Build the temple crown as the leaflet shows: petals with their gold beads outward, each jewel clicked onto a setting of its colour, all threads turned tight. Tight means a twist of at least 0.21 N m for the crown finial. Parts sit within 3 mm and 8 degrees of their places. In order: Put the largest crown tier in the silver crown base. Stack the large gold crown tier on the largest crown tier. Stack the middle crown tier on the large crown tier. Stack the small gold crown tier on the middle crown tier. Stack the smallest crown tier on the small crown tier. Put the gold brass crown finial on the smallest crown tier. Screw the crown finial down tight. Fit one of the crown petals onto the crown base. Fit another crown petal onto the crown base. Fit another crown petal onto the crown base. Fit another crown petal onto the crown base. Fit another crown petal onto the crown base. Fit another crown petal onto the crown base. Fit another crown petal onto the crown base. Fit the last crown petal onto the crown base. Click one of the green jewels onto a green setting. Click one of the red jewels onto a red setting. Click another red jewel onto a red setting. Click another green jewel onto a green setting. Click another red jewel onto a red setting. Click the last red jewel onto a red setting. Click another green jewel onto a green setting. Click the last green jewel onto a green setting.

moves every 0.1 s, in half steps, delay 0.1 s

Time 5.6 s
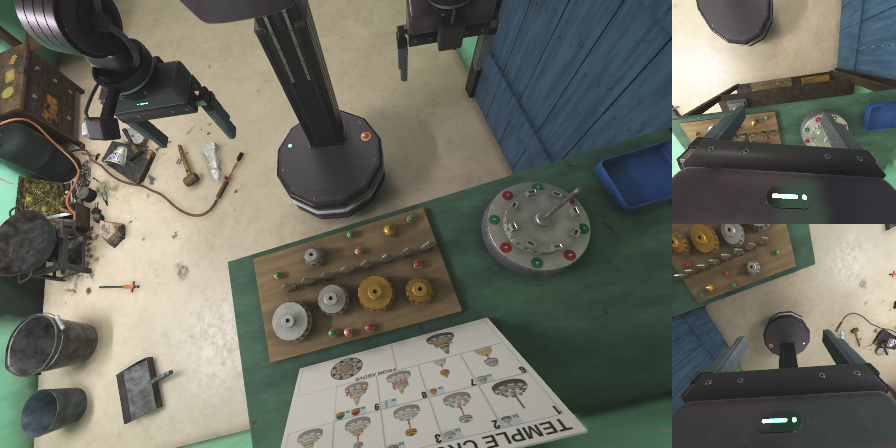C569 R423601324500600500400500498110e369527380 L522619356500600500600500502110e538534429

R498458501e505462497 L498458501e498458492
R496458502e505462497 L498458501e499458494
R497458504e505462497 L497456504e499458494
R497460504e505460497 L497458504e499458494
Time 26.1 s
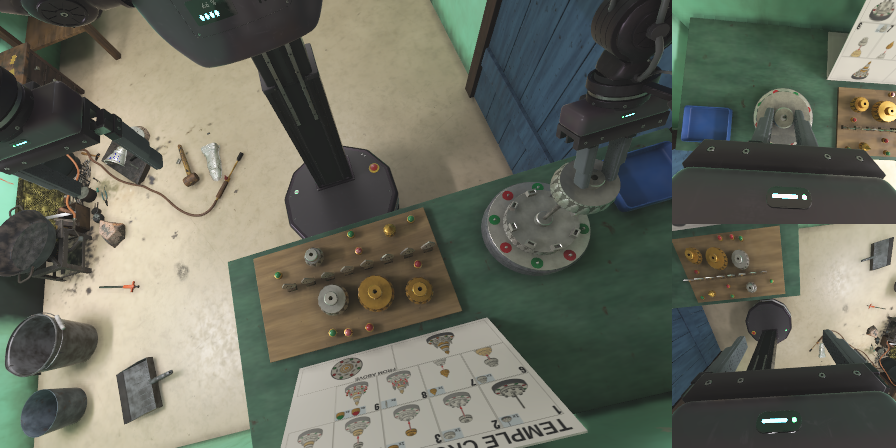C569 R411583298500600500403500476110e344511334 L574631304512587452403500477029e569564412

L496496502
hold
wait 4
L496496500
L493496499
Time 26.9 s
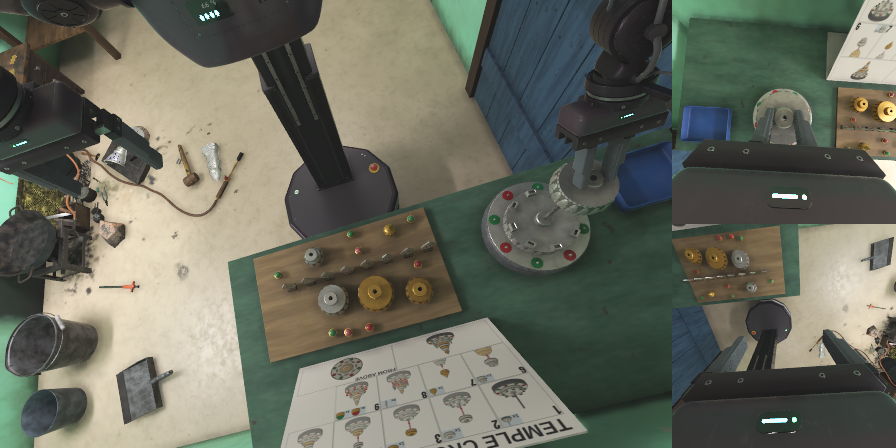C569 R411583298500600500403500476110e344511334 L574631304512587452403500477029e569564411

L493498499
L496502500
L496508502
L497512504
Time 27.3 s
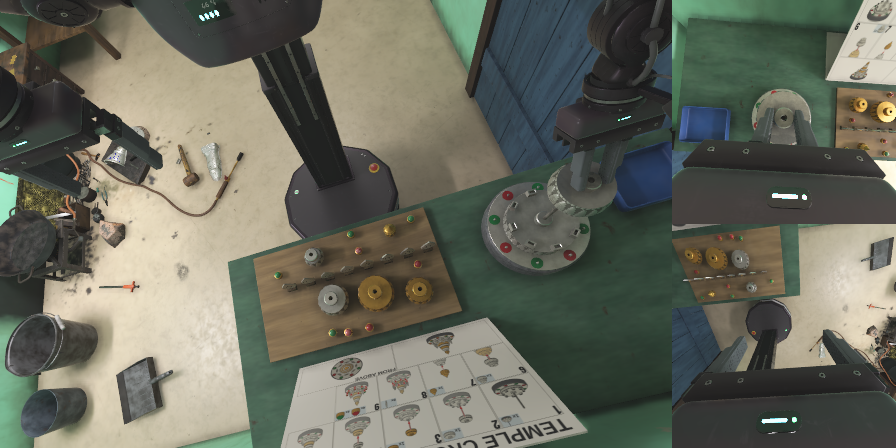C569 R411583298500600500403500476110e344511334 L573632303512587452403500477029e570563411

L499512503
L499510503
L497510504
L499508503
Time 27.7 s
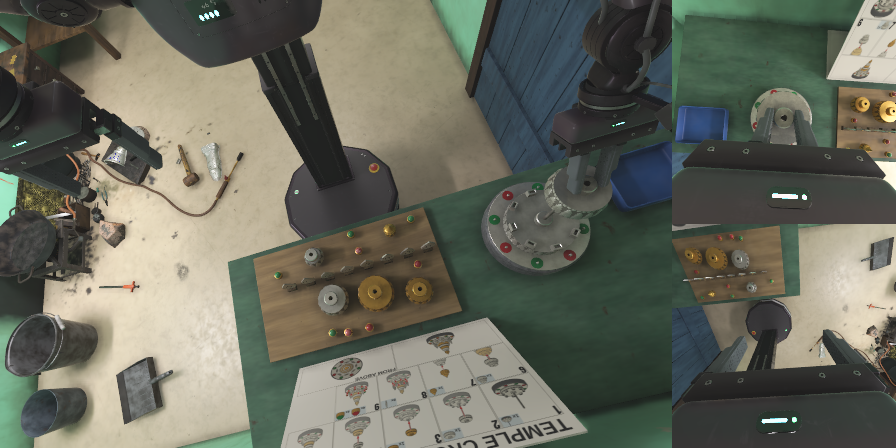C569 R411583298500600500403500476110e344511334 L573635303511587451403500477029e570563411

hold
hold
hold
L496500502
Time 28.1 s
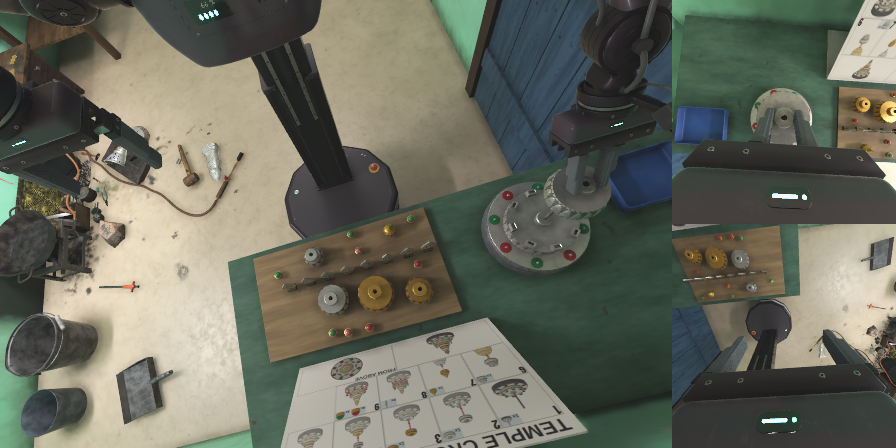C569 R410583298500600500403500476110e344511333 L573635303511586451403500477029e570563411

L496498502
hold
L494498501
hold
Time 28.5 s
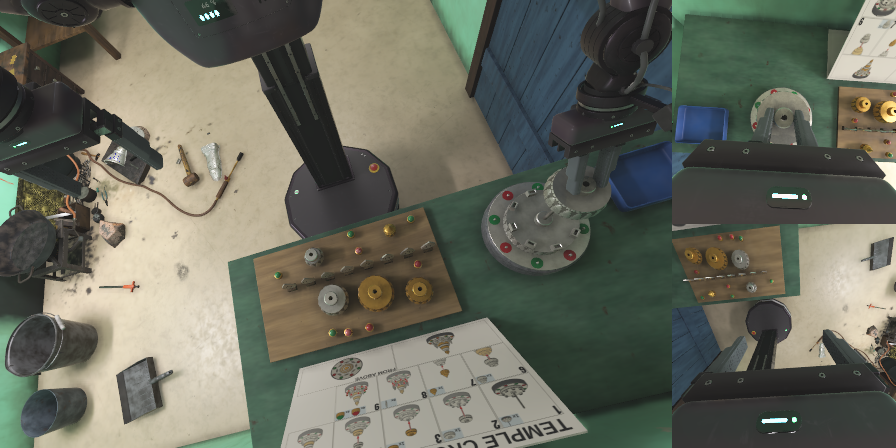C569 R411583298500600500403500476110e344511333 L573635303512587452403500477029e570563411

hold
L496498502
L499500503
hold
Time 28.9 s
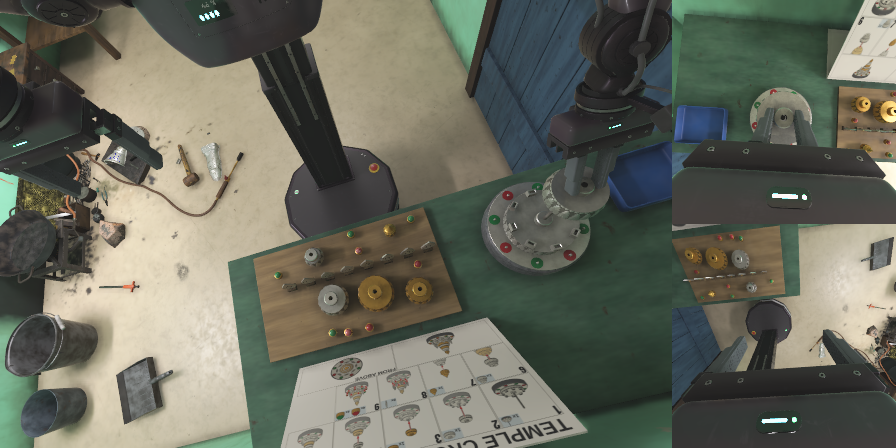C569 R411583298500600500403500476110e344511334 L573636303512587452403500477029e570563411

hold
hold
L496516502
L496540502
L499560503
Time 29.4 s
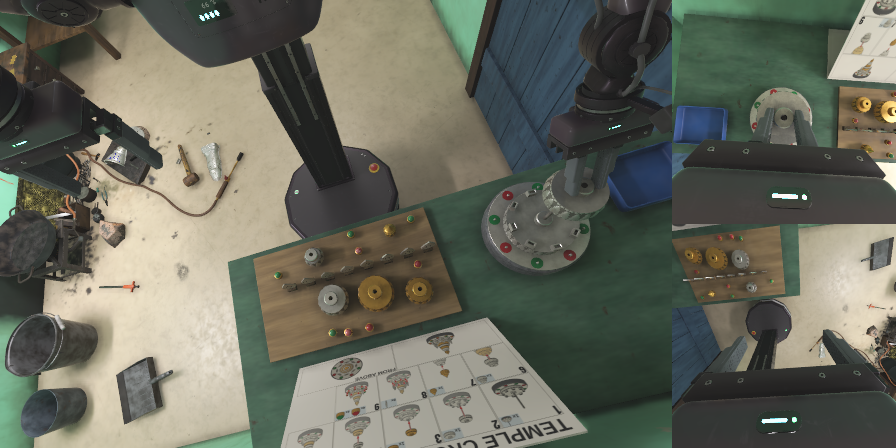C569 R411583298500600500403500476110e344511334 L573639303512587452403500477029e570563410

L498570501
L496576502
L496576502
L497568504
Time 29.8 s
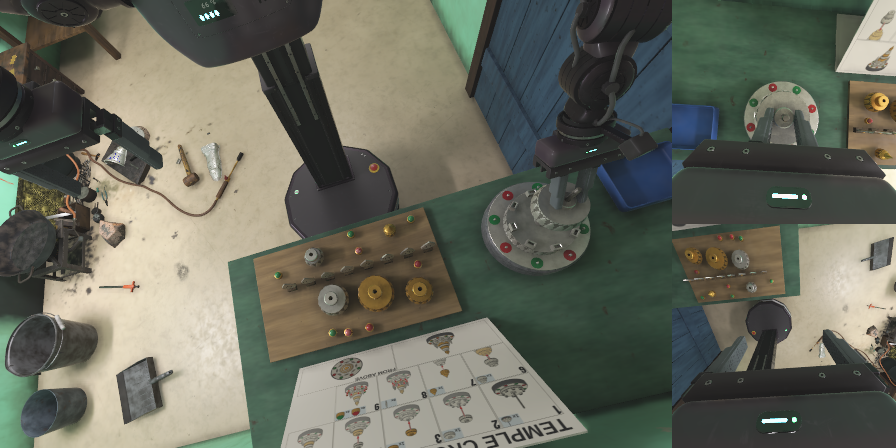C569 R411583298500600500403500476110e344511334 L573655303512587452403500477029e571563405

L497558504
L497540504
L496524502500500500516
L496510502
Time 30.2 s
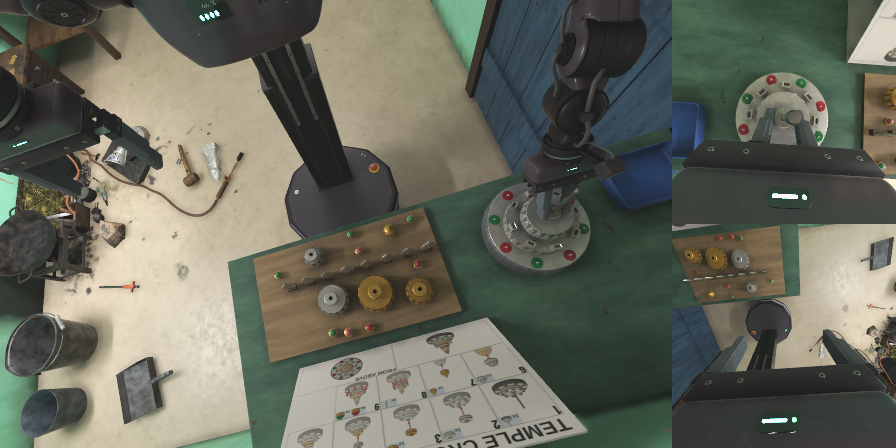C569 R411583298500600500403500476110e344511334 L573667303512587452403500477029e571564400

hold
hold
L497494504
L496478513
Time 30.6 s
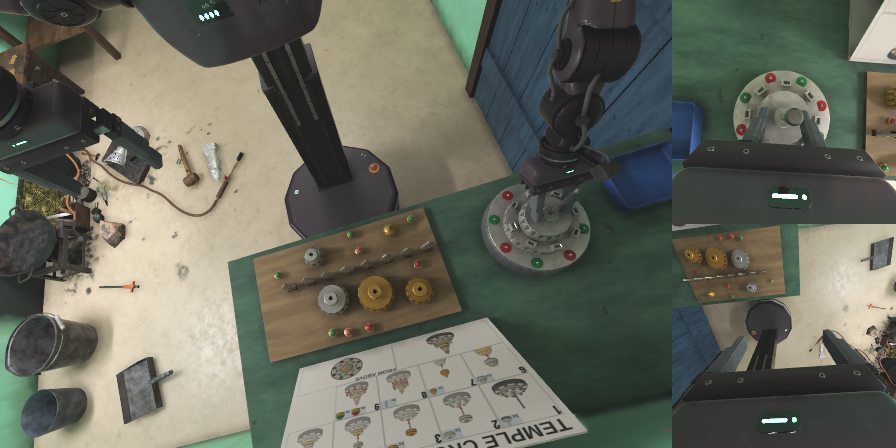C569 R411583298500600500403500476110e344511334 L573667303511587452403500477045e571564400

L492458524
L488446533
L482440531
L461454520
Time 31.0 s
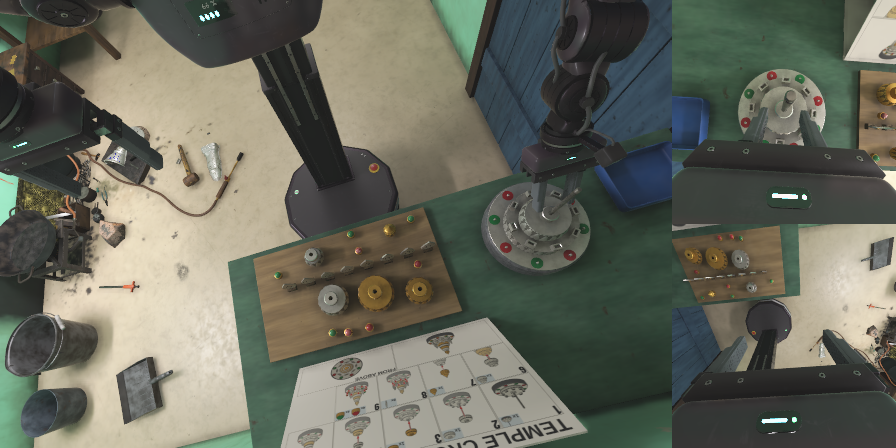C569 R411583298500600500403500476110e344511334 L571658309512587452403500477045e569564411

L436470501
L413486479
L400498466
L396506458
